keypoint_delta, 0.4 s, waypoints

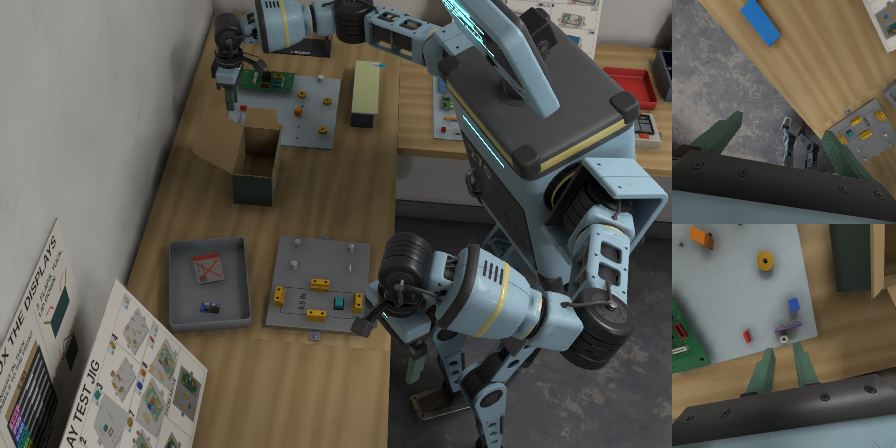R -205 1349 1770, 1 100 -2, -13 -2 -99, 26. L 144 1124 831, 0 100 0, -53 0 85, 110. Base. Camera 1430, 3 71 70, 100 -5 0

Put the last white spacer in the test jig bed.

R500560497495498506499500506 L500500500 B500500500
